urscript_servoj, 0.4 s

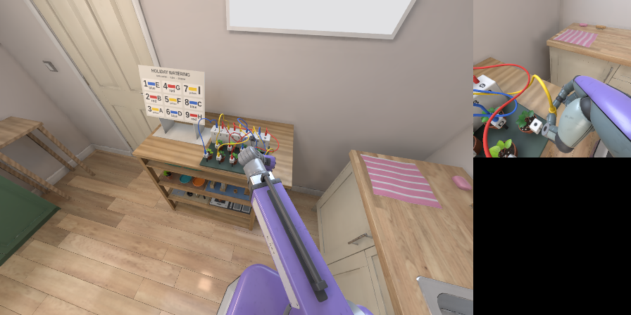R joints -43 93 19 -40 -76 128, 568 311 1056, 48 35 -81, 39 -91 -15, 0, tips 17 36 104, 19 58 104, 7 33 70, -8 29 64, -17 31 56. Torso joints 700. Base. Head 25 48. Camera 27 206 1678, 61 29 -74, 43 -90 0
servoj([-0.7446, 1.6242, 0.019, -0.6896, -1.3338, 2.2268])
rq_move(255)
set_thumb([0.017, 0.036, 0.104])
set_index([0.019, 0.058, 0.104])
set_middle([0.007, 0.033, 0.070])
set_ring([-0.008, 0.029, 0.064])
set_little([-0.017, 0.031, 0.056])
set_torso([0.700])
set_base([0.000, 0.000, 0.0000])
set_head([0.4425, 0.8367])

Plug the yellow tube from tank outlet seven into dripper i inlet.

servoj([-0.7727, 1.5459, 0.017, -0.7773, -1.2327, 2.3866])
set_thumb([0.019, 0.049, 0.096])
set_index([0.022, 0.044, 0.095])
set_middle([0.007, 0.032, 0.071])
set_ring([-0.008, 0.029, 0.063])
set_little([-0.016, 0.031, 0.057])
set_base([0.000, 0.000, 0.0001])
